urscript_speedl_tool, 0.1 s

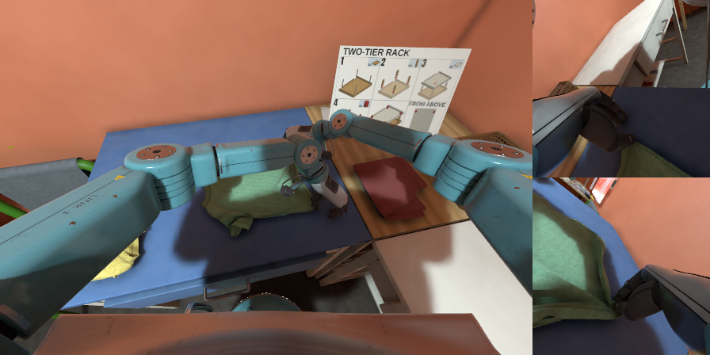R 83 511 474, -18 98 10, -84 -21 49, 0, tips 14 44 122, 21 51 125, 4 53 125. L 168 514 243, -1 100 0, -92 0 39, 27, tips 15 -26 124, 21 -68 125, 4 -68 125. Base. Head 0 55. Camera 1315, 0 82 57, 100 0 0

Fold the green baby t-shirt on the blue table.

speedl(in_tool([0.000, 0.000, 0.000, 0.00, 0.00, 0.00]), a=5) # right
rq_move(255) # right
set_thumb([0.000, 0.000, 0.000]) # right
set_index([0.000, 0.000, 0.000]) # right
set_middle([0.000, 0.000, 0.000]) # right
speedl(in_tool([-0.001, -0.014, -0.155, 0.00, 0.00, 0.00]), a=5) # left
rq_move(182) # left
set_thumb([0.000, 0.000, 0.000]) # left
set_index([0.000, 0.000, 0.000]) # left
set_middle([0.000, 0.000, 0.000]) # left
set_base([0.000, 0.000, 0.00])
set_head([0.00, 0.00])
